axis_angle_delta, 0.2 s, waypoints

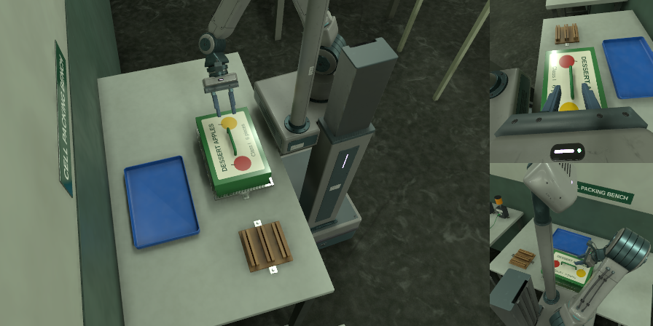R 0 382 194, -73 5 -68, 7 100 0, 40. Base. Camera -846 624 1205, 52 -19 -83, -34 -94 0

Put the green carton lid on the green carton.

position: 2.3 -0.2 2.4; rotation: -0.23 0.31 0.92 0.3
base: 0.0 0.0 0.0
